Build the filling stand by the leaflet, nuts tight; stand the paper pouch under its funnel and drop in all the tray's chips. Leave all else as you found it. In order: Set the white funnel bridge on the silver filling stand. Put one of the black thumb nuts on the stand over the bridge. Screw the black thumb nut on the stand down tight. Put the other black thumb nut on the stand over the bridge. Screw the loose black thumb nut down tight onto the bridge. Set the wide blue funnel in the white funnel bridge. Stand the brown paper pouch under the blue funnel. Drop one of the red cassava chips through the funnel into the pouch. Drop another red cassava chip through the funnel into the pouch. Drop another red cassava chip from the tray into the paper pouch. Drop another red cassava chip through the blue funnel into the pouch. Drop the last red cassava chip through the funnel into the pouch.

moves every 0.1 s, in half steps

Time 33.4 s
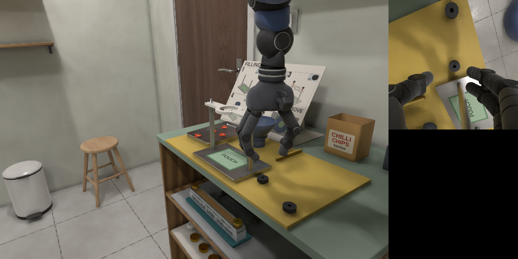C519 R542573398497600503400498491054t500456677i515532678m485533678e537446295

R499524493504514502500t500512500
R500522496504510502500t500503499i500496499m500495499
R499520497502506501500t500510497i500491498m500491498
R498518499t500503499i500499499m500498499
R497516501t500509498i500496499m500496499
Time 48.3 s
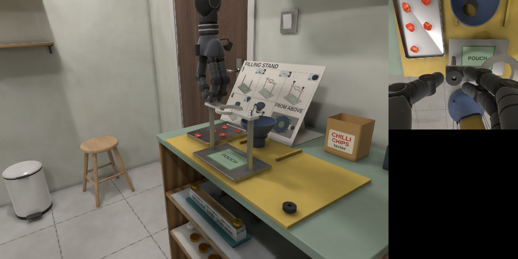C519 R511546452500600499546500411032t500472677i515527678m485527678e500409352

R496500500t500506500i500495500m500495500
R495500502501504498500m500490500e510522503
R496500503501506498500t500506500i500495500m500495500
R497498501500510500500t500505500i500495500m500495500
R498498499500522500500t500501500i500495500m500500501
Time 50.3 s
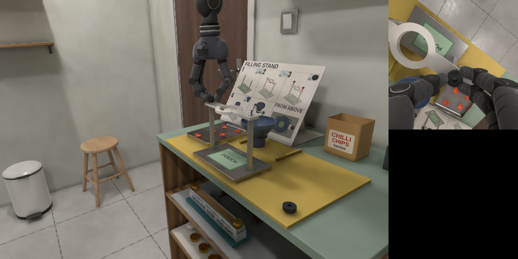C519 R512547451500600501416500554017t500479676i515520677m485519678e517436344

R494496499500598500500e504526505
R492496498500596500500
R492496498499596502500
R494498499499596502500e502530508
R493496501500596500500
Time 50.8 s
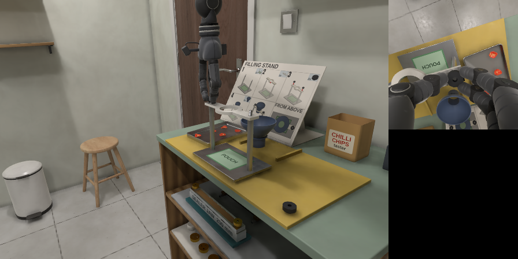C519 R512547451500600500492500600017t500480676i515520677m485519678e519443344

R493496501500594500500
R493498501500584500500e501524507
R493496501500548500500
hold
hold
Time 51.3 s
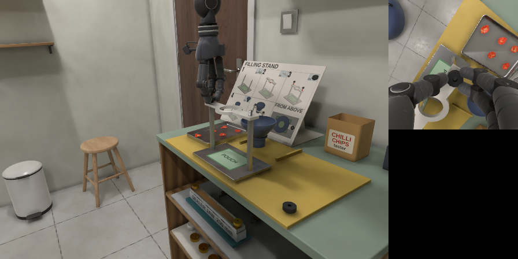C519 R512547451500600500548500588017t500480676i515520677m485519678e520446344

R496496500500496500500t500508498i500495499e495494504
R496496500500492500500t500503499i500498499m500497499e494484503
R496494500500484500500t500499500i500501500m500501500e492480507
R496494500500472500500t500498500i500502500m500502500
R497494501500444500500t500497500i500502500m500503500
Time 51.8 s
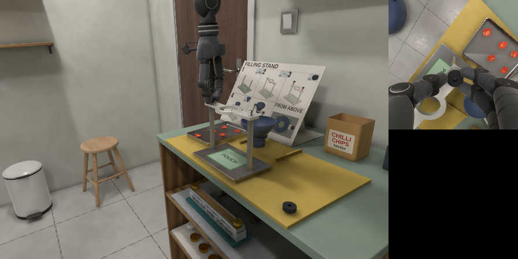C519 R511546451500600500537500593021t500478676i515522678m485521678e519442344

R498494499500416500500t500496500i500504500m500504500
R498494499500404500500t500496500m500505500
R500496500501402498500t500496500i500503500m500505500
R500496500501402498500m500502500
R500496500500402500500e489478508
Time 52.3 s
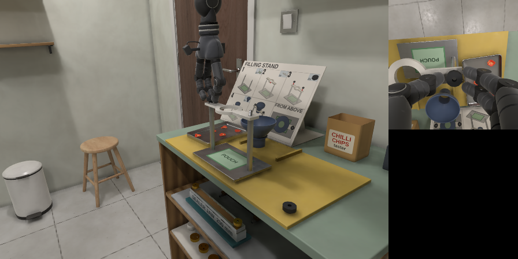C519 R512546451500600500453500589031t500472677i515526678m485527678e517437344

R500496500500402500500
R498496499501402498500
R497496501501404498500e485476510
R497498501499402497500
R496496503499400497500
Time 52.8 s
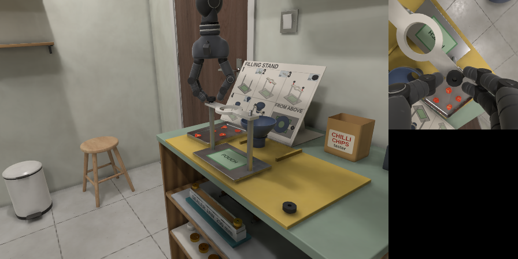C519 R512546451500600500401500517032t500472677i515526678m485527678e514429346

R497496501500398500500
R497496501500398500500e480470512
R497496501500398500500
R495496502501398498500
R496496500501400498500
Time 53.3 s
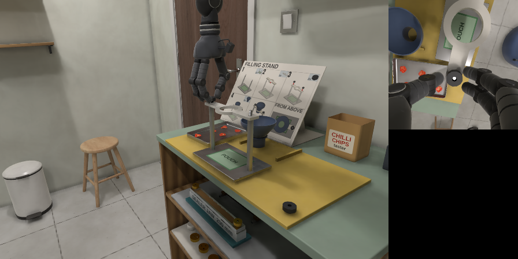C519 R512546452500600500430500429032t500472677i515526678m485527678e509421348

R496496500500398500500e474470515
R495496502500394500500
R494496499501392498500
R494496499501394498500
R496496498500404500500
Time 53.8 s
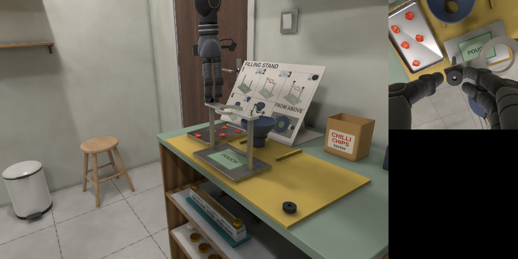C519 R511546452500600500521500402032t500472677i515526678m485527678e501411351

R496496498500442500500e481486515
hold
hold
hold
R496500500t500505500i500496500m500495500
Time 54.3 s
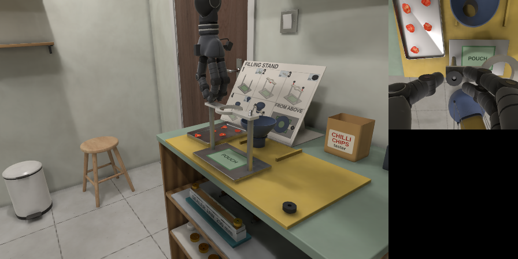C519 R511546452500600500545500411032t500472677i515526678m485527678e499408352

R496502500500502500500e512522504
R496502500500506500500t500505500i500496500m500495500
R498500499500510500500t500505500i500496500m500495500
R497496501500522500500t500505500i500496500m500495500
R497496501500540500500t500499500i500496500
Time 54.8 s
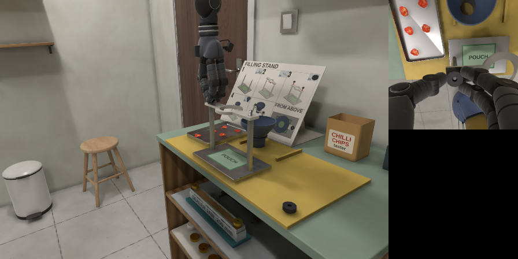C519 R511547452499600500537500407020t500478677i515521678m485520678e501411351

R498498499500568500500t500502499i500498499m500498499
R498498499500592500500t500507497i500496498m500496498
R500498500500602500500t500511496i500494497m500494497e525544495
R498498499500604500500i500494498
R498496499500604500500m500494498
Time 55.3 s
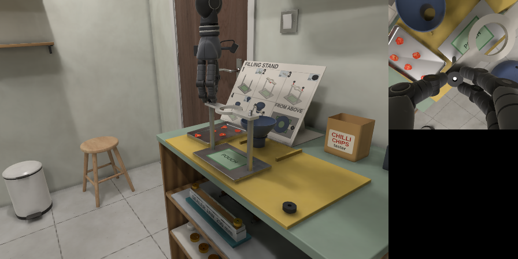C519 R512547452499600500457500410017t500479676i515520677m485519678e508420348

R499496497500604500500e519540499
R497496496500604500500
R497496496500600500500
R497496496499598502500e515538501
R496496495499600502500
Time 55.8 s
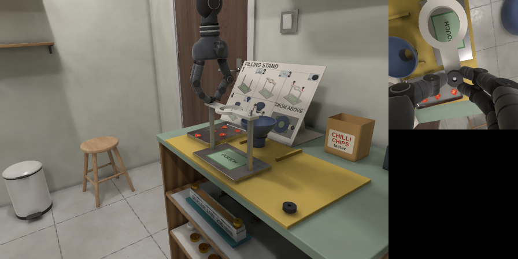C519 R512547452500600501401500484017t500479676i515520677m485518678e514429346

R495496497500600500500
R495496497500600500500e509532500
R493496496499598502500
R493496496499600502500
R493496496500600500500e507530504
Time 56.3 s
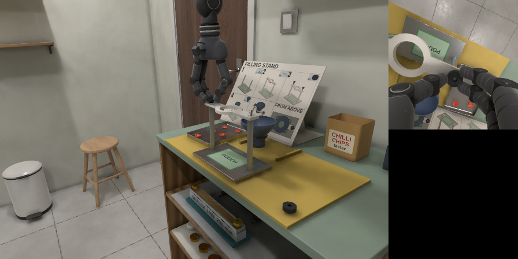C519 R512547451500600500429500571017t500479676i515520678m485519678e517437344

R492496498500600500500e505526503
R492496498500598500500e504528505
R491496500499596502500e503532506
R493496501499596502500e502530508
R493496501500596500500
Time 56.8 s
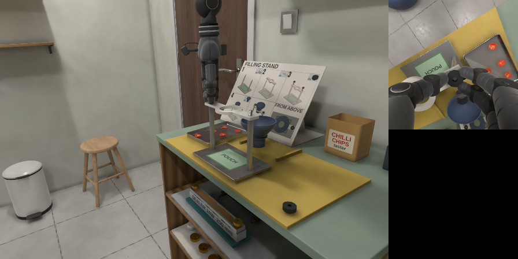C519 R512547451500600500513500599017t500480676i515520678m485519678e519443344

R493496501500578500500
R493496501500538500500
R495496502500510500500
hold
hold
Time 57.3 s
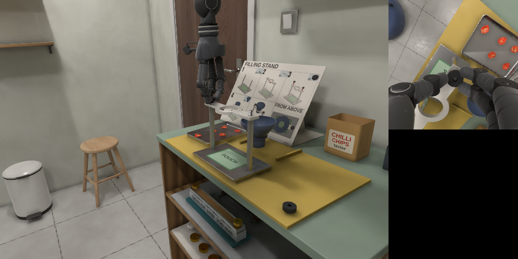C519 R512547451500600500548500588017t500480676i515520678m485519678e520446344

R495496502500496500500t500505499i500496499m500496499e494492506
R495496502500492500500t500501500i500499500m500499500e493484505
R496494500500484500500t500499500i500501500m500501500e491476504
R496494500500472500500t500498500i500503500m500503500e495492504
R496492500500444500500t500496500i500504500m500504500
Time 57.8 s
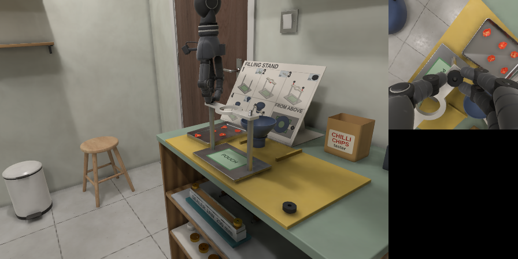C519 R511546451500600500537500593021t500478677i515522678m485521678e518442345

R498494499500416500500t500495500i500504500m500505500
R500494500501404498500i500503500m500505500
R500496500501402498500t500497500i500502500e491478504
R498496499500404500500m500501500
R498496499500404500500
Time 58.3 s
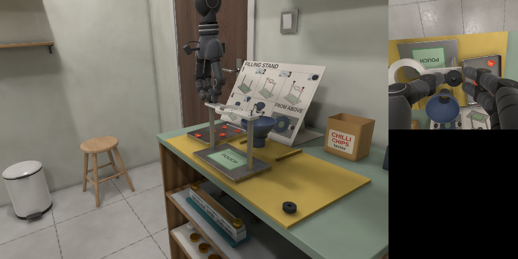C519 R512546451500600500454500589031t500472677i515526678m485527678e517436345

R500498500501402498500e488478510
R499496502501402498500
R497494501501402498500
R497496501498402499500e483474511
R499496502500400500500
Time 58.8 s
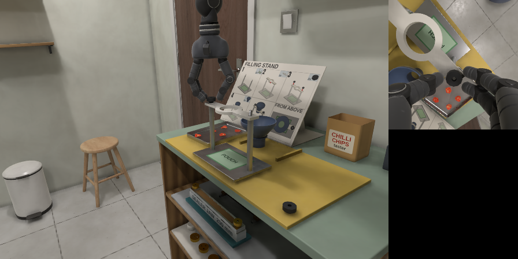C519 R512546451500600500401500516032t500472677i515526678m485527678e514428346

R496496503500400500500
R496496500501398498500e481476515
R495498502501398498500
R495496502501398498500e476470515
R497496501501398498500
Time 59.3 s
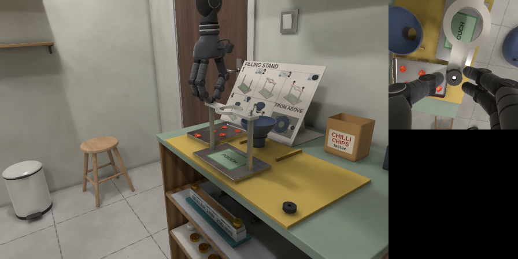C519 R512546452500600500430500428032t500472677i515526678m485527678e508420348

R496496500500398500500
R494498499500396500500e472470519
R496496500501394498500
R494494499501394498500
R496496498500404500500
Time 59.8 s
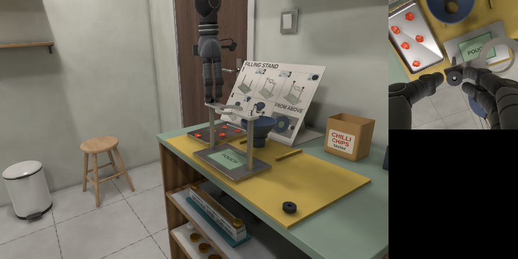C519 R511546452500600500521500402032t500472677i515526678m485527678e500409351

R496496498500442500500
R498496499
R496498498500498500500
hold
hold
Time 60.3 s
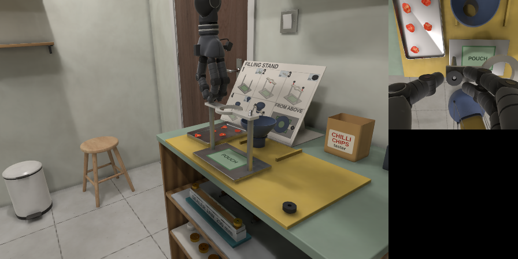C519 R511546452500600500545500411032t500472677i515526678m485527678e498407352

R496500500500502500500t500505500i500495500m500494500
R496502500e509520505
R497500501500506500500t500505500i500495500m500494500
R497498501500510500500t500505500i500495500m500494500
R498496499500522500500t500501500i500499500m500499500
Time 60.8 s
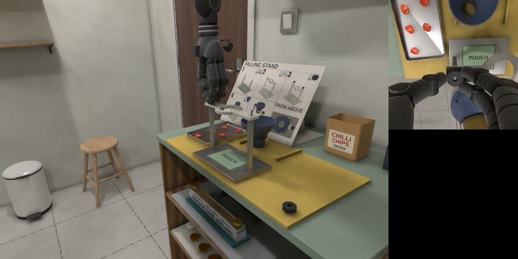C519 R511547452499600499541500409020t500478677i515522678m485520679e500409352

R498496499501540498500t500503499i500497499m500497499
R497498501500568500500t500506497i500495498m500496498
R498498499500592500500t500508497m500495498
R498498499500602500500t500508497i500494498m500495498e525544495
R498496499500604500500t500508497m500494498
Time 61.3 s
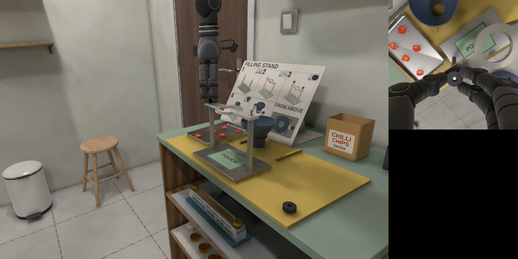C519 R512547452500600500476500403018t500479676i515520678m485519678e506416349

R498496499500604500500i500494498m500495498
R499496497500604500500t500509497i500493498m500494498e522542496
R497496496500604500500
R496496498500602500500
R497496496499602502500e516538500
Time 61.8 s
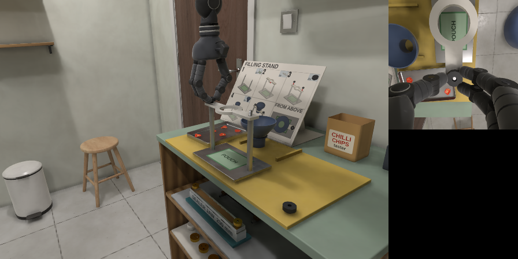C519 R512547452500600500406500466018t500479676i515520678m485518678e512426347

R495496497499600502500
R495496497500600500500
R495496497500600500500e512536499
R495496497500600500500
R493496496500600500500e508532502
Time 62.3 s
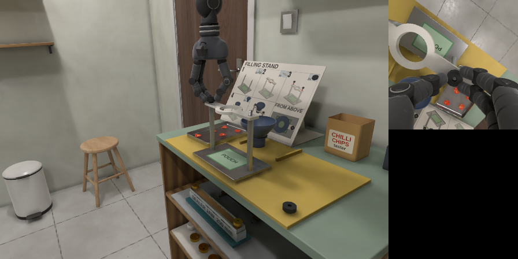C519 R512547451500600500417500556017t500479676i515520678m485518678e516434345

R493496496500600500500e508532502
R492496498499598502500e506534506
R492496498499596502500e504528505
R492496498500596500500e504528505
R491496500500596500500e504530505
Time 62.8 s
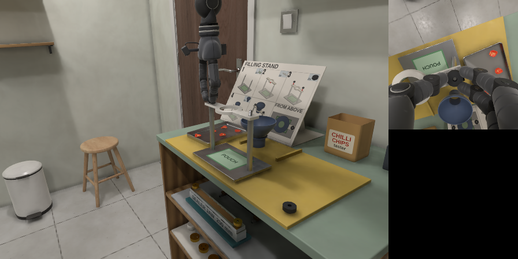C519 R512547451500600500495500600017t500479676i515520678m485519678e518441344

R491496500502596501500e504528505
R493496501500576500500
R493496501500538500500
hold
hold
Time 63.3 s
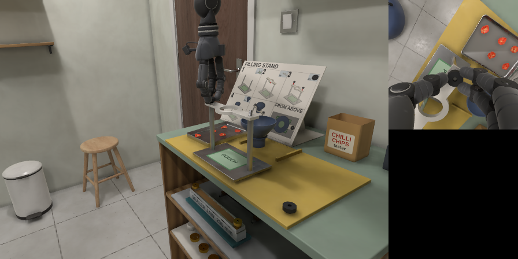C519 R512547451500600500547500588017t500480676i515520678m485519678e519445344

R496496498500500500500
hold
hold
hold
R496496498500500500500
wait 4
R496496500500496500500t500504499i500496499m500497499
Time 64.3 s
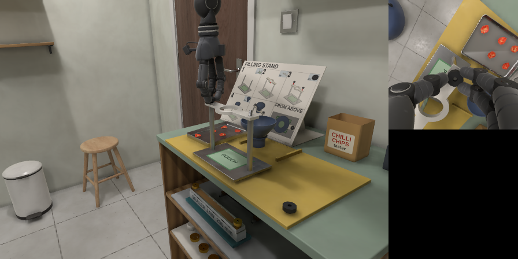C519 R512547451500600500548500588017t500480676i515520678m485519678e519445344

R495496502500492500500t500499500i500499500m500499500e493490510
R495494502500484500500t500498500i500502500m500502500e488474510
R495494502500472500500t500497500i500503500m500503500
R496492500500444500500t500497500i500504500m500504500
R498494499501418498500t500496500i500504500m500505500
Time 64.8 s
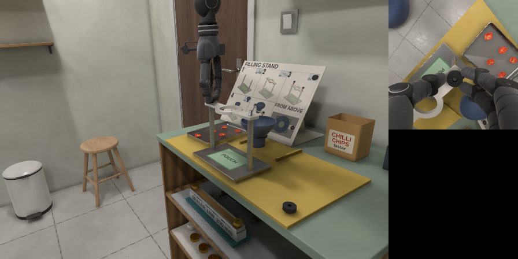C519 R511546451500600500524500597024t500476677i515523678m485523678e518440345

R500494500501404498500t500496500i500503500m500505500
R501496498500402500500m500503500
R498496499500402500500
R498498499499402497500e488480510
R500496500499402497500
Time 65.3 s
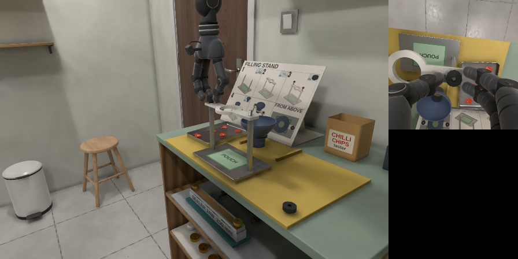C519 R512546451500600500438500578032t500472677i515526678m485527678e516434345

R499494502500402500500e485476510
R497498501500402500500
R497496501501402498500
R497496501500402500500e482474513
R499496502500402500500
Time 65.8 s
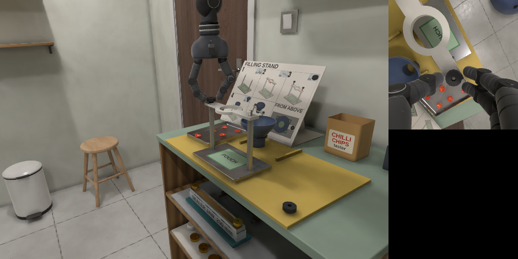C519 R512546451499600500400499497032t500472677i515526678m485527678e512426346

R496496503501400498500
R495496502501398498500e478472515
R496496500501398498500
R496496500500398500500
R496496500500396500500e472470519
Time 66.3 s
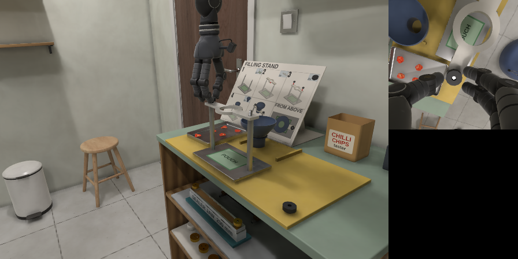C519 R512546452499600500445500417032t500472677i515526678m485527678e507417349

R496496500501394498500
R494496499501394498500
R494496499500394500500
R496496500500394500500e464470521
R496496500500424500500
